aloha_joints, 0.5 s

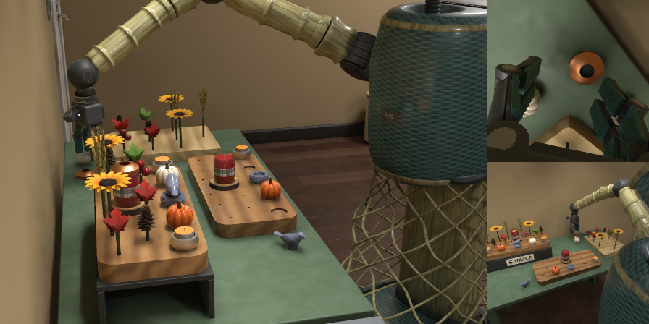R joints 126 37 13 71 -38 -60 -7, 852 -567 88, -2 0 -100, 9 -100 0, 72. Torso joints 555. Camera 1636 1154 746, -58 -73 -35, -79 62 0
[2.202, 0.648, 0.226, 1.235, -0.667, -1.049, -0.117, 0.64, 0.555]

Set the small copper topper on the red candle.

[2.127, 0.668, 0.256, 1.159, -0.679, -1.042, -0.156, 0.64, 0.555]
